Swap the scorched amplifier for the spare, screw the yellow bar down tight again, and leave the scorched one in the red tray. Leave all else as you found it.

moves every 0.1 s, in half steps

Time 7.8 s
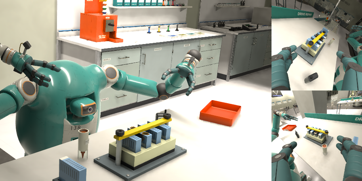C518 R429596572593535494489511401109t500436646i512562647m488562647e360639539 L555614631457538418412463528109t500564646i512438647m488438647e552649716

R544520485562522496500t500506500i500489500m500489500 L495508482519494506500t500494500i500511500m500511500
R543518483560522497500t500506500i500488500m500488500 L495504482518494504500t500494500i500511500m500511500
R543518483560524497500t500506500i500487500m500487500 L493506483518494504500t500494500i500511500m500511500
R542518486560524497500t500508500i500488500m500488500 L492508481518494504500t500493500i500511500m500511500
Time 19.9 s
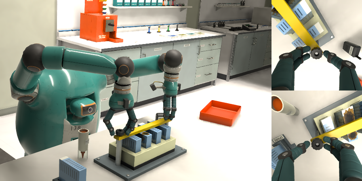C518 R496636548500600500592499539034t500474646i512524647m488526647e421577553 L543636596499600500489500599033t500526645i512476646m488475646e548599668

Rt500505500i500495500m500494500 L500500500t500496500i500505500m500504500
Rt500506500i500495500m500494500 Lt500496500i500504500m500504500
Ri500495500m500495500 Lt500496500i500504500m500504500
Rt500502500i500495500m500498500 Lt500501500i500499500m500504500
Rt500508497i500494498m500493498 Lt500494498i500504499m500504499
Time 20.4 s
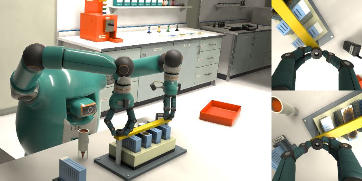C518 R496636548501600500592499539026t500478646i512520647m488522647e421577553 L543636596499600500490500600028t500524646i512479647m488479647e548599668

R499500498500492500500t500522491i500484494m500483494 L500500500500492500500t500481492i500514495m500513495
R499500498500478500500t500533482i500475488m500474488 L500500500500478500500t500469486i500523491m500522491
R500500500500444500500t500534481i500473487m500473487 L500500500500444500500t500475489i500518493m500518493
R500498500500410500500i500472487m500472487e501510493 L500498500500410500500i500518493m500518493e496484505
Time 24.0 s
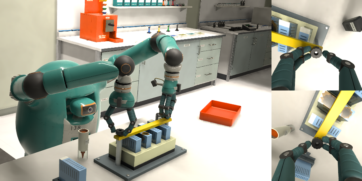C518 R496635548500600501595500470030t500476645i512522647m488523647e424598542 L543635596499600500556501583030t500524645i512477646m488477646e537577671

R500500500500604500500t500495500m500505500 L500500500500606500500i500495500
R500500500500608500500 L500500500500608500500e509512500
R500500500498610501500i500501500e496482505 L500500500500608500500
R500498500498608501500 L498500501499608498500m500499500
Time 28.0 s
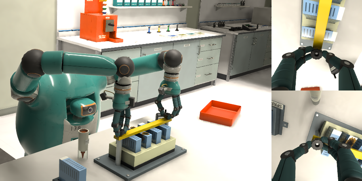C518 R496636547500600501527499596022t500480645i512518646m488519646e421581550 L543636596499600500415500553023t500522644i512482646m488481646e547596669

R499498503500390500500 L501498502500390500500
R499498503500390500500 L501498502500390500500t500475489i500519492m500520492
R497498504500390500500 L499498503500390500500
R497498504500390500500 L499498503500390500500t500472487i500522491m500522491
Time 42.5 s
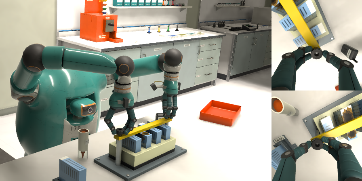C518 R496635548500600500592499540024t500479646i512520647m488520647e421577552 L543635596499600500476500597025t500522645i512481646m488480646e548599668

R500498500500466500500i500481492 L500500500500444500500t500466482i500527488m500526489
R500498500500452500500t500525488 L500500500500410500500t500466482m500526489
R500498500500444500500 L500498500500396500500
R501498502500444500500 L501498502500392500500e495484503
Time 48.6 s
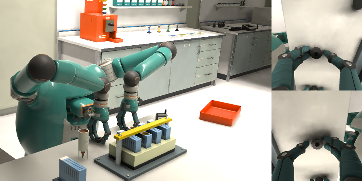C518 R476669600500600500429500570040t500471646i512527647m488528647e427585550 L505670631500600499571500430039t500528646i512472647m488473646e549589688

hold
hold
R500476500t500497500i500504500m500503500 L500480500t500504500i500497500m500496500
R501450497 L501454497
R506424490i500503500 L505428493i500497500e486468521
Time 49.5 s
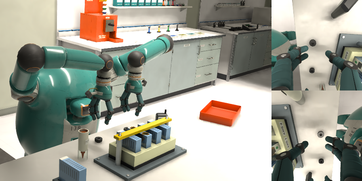C518 R478642595501600500429500570046t500468646i512531647m488531646e417576551 L509644628499600499571500430046t500532646i512469647m488469646e544580694

R526422436 L544418460
R534444416 L559438445
R540466401 L571460434
R541488396e507514492 L578484430
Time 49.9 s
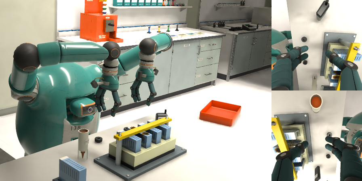C518 R484629578500600501429499570046t500468646i512531647m488531646e415577550 L520630617499600500571501430046t500532646i512469647m488469646e543579688

R541500396 L582498428e497510445
R541506396 L580504429
R540504401 L573500433498500496500
R529510420 L560508447
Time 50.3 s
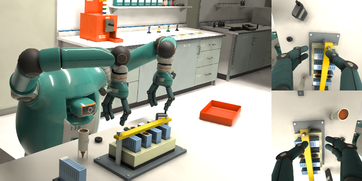C518 R493629555500600501429499570046t500468646i512531647m488531646e419581549 L537630601498600500571501430046t500532646i512469647m488469646e542582675

R522504445 L543506461
R512500473 L522502481
R503500494
hold
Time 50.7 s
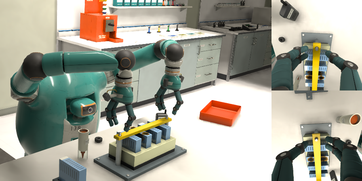C518 R496630547500600501429499570046t500468646i512531647m488531646e422583549 L543630596499600500571501430046t500532646i512469647m488469646e542584670

hold
R500512500t500505500i500496500m500496500 L499510498t500496500i500505500m500504500
R500522500i500495500 L499522498t500495500m500505500
R500534500m500495500 L499534498502500499500t500495500
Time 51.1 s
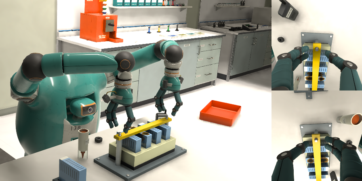C518 R496632548500600501429500570040t500471646i512529647m488528646e422584548 L543633596499600500571500430041t500530646i512472647m488471646e542585671

R501540502497500499500t500504499i500497499 L497540499m500502500
R501536502t500501500i500499500 L497536499t500492498i500506498m500505499
R500524500500500500500t500504500i500496500m500497500 L500526500t500498500i500502500m500501500
R499514498t500504500i500496500m500496500 L500514500t500494498i500505499m500505499
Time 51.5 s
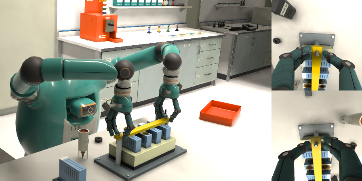C518 R496639548500600500429500570034t500474645i512526646m488525646e422587546 L543640596500600500571500430030t500523645i512477646m488475646e544587670

Rt500505500i500495500m500496500 L500508500t500497501i500503501m500504501
R500502500t500505500i500495500m500496500 Li500504501
Rt500505500i500495500m500496500 Lt500498501i500504501m500503501
Rt500499500i500495500m500496500 Lt500502500i500501500m500505500
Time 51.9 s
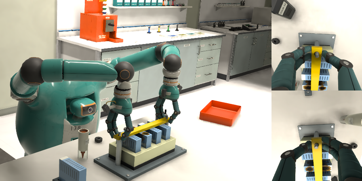C518 R496640548500600500429500570024t500479646i512520647m488521646e421587546 L543641596500600500571500430025t500521646i512479647m488479647e544588670

Rt500499500i500501500m500496500 Lm500506500
Rt500507498i500496499m500497499 L500500500t500498499i500503499m500502499
R500498500t500515495i500492497m500494498 Lt500489497i500508498m500504498
R500494500t500519493i500488496m500490497 L500494500t500483495i500512497m500508497
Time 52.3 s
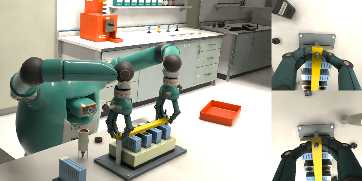C518 R496640548500600500429500570022t500480645i512519647m488519646e421587546 L543641596500600500571501430023t500521645i512481647m488481647e544588670

R500480500i500488496m500489496 L500478500t500482494i500513496m500511496
R498464501i500487496m500488496 L500462500t500484494m500512496
R498456501 L498456501i500514495
R500460500 L500460500
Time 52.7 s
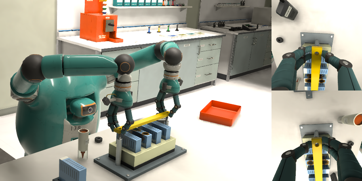C518 R496633548500600500429500570021t500481645i512519647m488519646e422585547 L542633596500600500571500430022t500519645i512481647m488481647e543585670

R500474500 L500476500
L500492500
hold
hold
R489498517 L489498517
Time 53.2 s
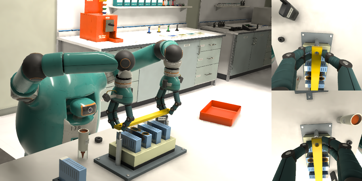C518 R496630548500600500429500570021t500481645i512519647m488519646e422584548 L543631596500600500571501430022t500519645i512481647m488481647e542584670

R476498536 L476498536e505486538
R462496555 L462496555
R451496572 L450498571
R444498581 L443498579
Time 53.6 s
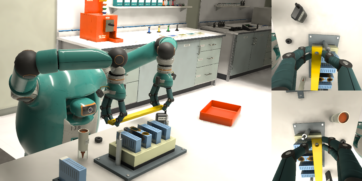C518 R488630559500600499429501570021t500481645i512519647m488519646e415581547 L535631607500600500571500430022t500519645i512481647m488481647e543581681

R441498584e459476504 L440498583499500503500
R441504584 L440504583
R443514583 L442514582
R449534578 L447534574e502502558
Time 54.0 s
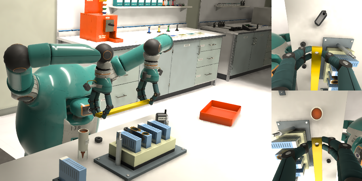C518 R477631575501600499429501570021t500481645i512519647m488519646e407577548 L524632623500600499571499430021t500519645i512481647m488481647e545581697

R455554568 L453554564e501510547
R466574550 L463574550e508518532
R476590536 L473590535502502504500e514524513
R485592526503500501500 L481592524
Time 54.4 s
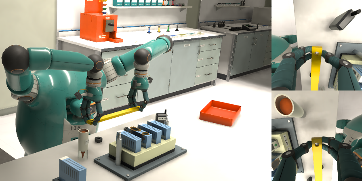C518 R468644588500600499429501570021t500481645i512519647m488519646e407579547 L515645636500600500571500430021t500519645i512481647m488481647e546584705

R486586521 L485588519501500502500
R490568515 L489570513
R494550510e516512496 L492550507
R498536505 L497536504
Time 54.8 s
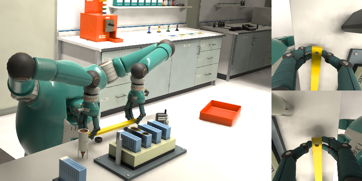C518 R465663592500600500429500570021t500481645i512519647m488519646e411584545 L512663640499600500571501430021t500519645i512481647m488481647e549589703

R501526502t500512496i500490497m500491497 L498528501t500489496i500511496m500509497
R502516499t500504499i500496499m500497499 L499516498t500496499i500504499m500503499
Rt500499500i500501500m500501500 Lt500501500i500499500m500499500
Rt500498500i500502500m500502500 Lt500502500i500498500m500498500
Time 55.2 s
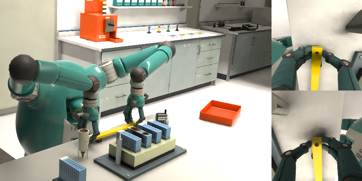C518 R465666592500600500429500570023t500480646i512520647m488520646e413585544 L512667640499600500571500430023t500521645i512480647m488480647e550591703

Rt500497500i500504500m500503500 Lt500503500i500497500m500497500
Rt500496500i500504500m500504500 L502502499t500504500i500496500m500496500
R502500499t500494500i500505500m500506500 Lt500506500i500494500m500495500
Rm500504500 Lt500504500
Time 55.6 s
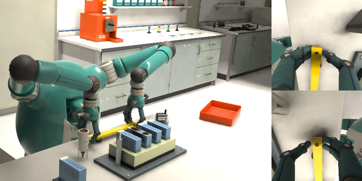C518 R466667592500600500429500570032t500475646i512524647m488524647e413585544 L512667640499600500571501430032t500525645i512476647m488476647e550591702

hold
R500498500t500497500i500503500m500503500 L500498500t500503500i500497500m500496500
R500484500t500489500i500511500m500511500 L500486500t500511500i500489500m500488500
R499464498t500481500i500519500m500519500 L499472498t500519500i500481500m500481500
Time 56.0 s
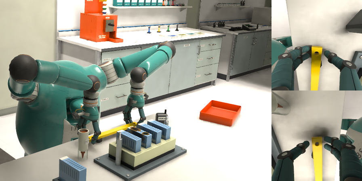C518 R466665592500600500429500570042t500470646i512529647m488529647e412585544 L512666640499600500571501430042t500530645i512471647m488471647e550591703

R498444496t500475500i500525500m500525500 L495458491498500501500t500525500i500475500m500475500
R499428494t500474500i500528500m500528500 L490448485496500505500t500527500i500472500m500473500e488478502
R498420492t500478499i500522499m500522499 L485444476494500506500t500520500i500478499m500478499e488476500
R499418489m500513499 L482446471492500507500t500514500i500487499m500487499e489478492
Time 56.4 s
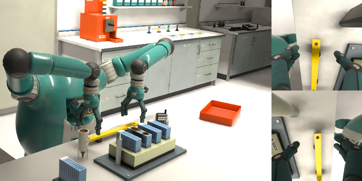C518 R465651591500600500429500570102t500440646i512559647m488559647e406580546 L510656637497600497571500430102t500560646i512441648m488441647e548586703

R499420485 L478446469492500507500
R497426481t500498500 L478448469493500508500
R497436474 L482448467493500508500t500500499
R498448467e475490504 L484450466493500508500
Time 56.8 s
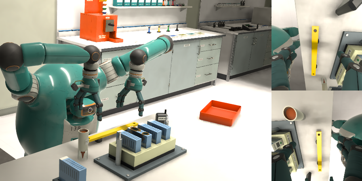C518 R464636588501600500429500570113t500434645i512564646m488564646e400576547 L506645631492599493571501430113t500566646i512436647m488436647e546583701

R498460458e477494503 L486456462492500507500
R496470447 L491462459492500507500
R497488436 L495474457493498508500
R498492428 L498472454490498507500
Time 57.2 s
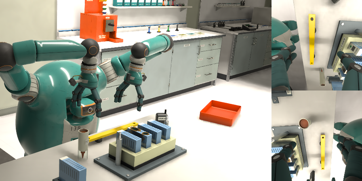C518 R464627576500600500429500570113t500434646i512564646m488564646e395577547 L503636621486598487571501430112t500565645i512436647m488436647e545581696

R497502424 L500480450492500507500
R495508421 L505484447492500507500
R495512416 L509490445492500507500
R497512415 L511494441490500507500
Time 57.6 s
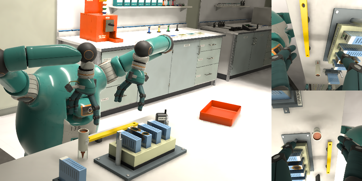C518 R463628561500600500429500570113t500434646i512564646m488564646e390582543 L503632611481596482571501430113t500565645i512436647m488436647e545581689

R498510417 L515498440490500507500
R496510418 L517502439492500507500e499508464
R495512416 L517504439492500507500
R495510416497500499500 L517506439492500507500
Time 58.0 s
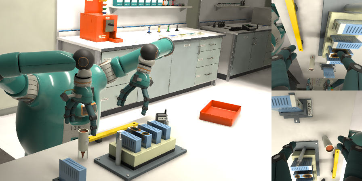C518 R462631540500600500429500570113t500434646i512564646m488564646e388586541 L507631596475594475571500430113t500565645i512436647m488436647e545583681

R497514415 L519510435493498508500
R498510417 L519506435490498507500
R498510417 L518504438490500507500
R496510418 L517504439492500507500
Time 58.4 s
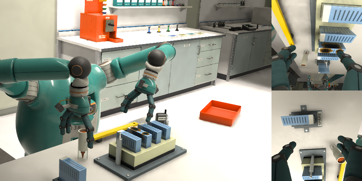C518 R461633521500600500429500570113t500434646i512564646m488564646e390589540 L511633582469590470571501430113t500565645i512436647m488436647e545588672

R497512420e520508496 L517506439492500507500
R497510424e521506497 L516506441492500507500
R498506437 L514504454493500504500
R498504455 L510502467495500503500
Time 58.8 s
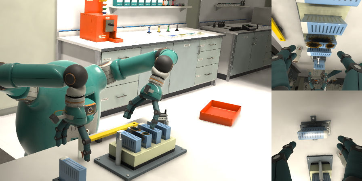C518 R461635505500600500429500570113t500434646i512564646m488564646e395592538 L514634569465587466571501430113t500565645i512436647m488436647e544593663

R497502479 L505498484
R499502494 L502500495
hold
hold
